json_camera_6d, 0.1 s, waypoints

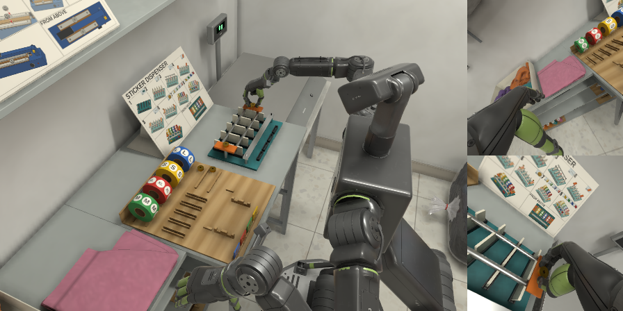R 86 -222 1607, 0 74 67, -91 -27 31, 16, tips 15 33 124, 24 64 125, 6 65 126, -10 41 57, -22 41 51. L -50 308 803, 1 74 68, 95 20 -23, 96, tips 15 12 123, 21 -106 124, 4 -106 125, -13 -107 122, -28 -104 102. Base. Camera 1792, 0 -73 -68
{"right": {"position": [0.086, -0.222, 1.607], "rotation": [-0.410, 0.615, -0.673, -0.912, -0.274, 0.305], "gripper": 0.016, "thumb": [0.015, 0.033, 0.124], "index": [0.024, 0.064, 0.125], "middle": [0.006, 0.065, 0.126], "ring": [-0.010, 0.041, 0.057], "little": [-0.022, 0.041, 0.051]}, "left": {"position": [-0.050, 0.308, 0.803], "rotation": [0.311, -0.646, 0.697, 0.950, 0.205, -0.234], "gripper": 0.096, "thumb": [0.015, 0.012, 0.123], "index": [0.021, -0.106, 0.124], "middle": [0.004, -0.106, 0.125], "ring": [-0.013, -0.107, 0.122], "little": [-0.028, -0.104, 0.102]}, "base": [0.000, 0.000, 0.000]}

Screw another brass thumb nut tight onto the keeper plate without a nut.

{"right": {"position": [0.086, -0.221, 1.605], "rotation": [-0.698, 0.488, -0.524, -0.716, -0.466, 0.520], "gripper": 0.002, "thumb": [0.016, 0.041, 0.122], "index": [0.023, 0.058, 0.123], "middle": [0.006, 0.057, 0.123], "ring": [-0.010, 0.042, 0.056], "little": [-0.021, 0.041, 0.052]}, "left": {"position": [-0.049, 0.309, 0.802], "rotation": [0.309, -0.645, 0.699, 0.951, 0.210, -0.227], "gripper": 0.096, "thumb": [0.015, 0.012, 0.123], "index": [0.021, -0.106, 0.124], "middle": [0.004, -0.106, 0.125], "ring": [-0.013, -0.107, 0.122], "little": [-0.028, -0.104, 0.102]}, "base": [0.000, -0.001, -0.001]}
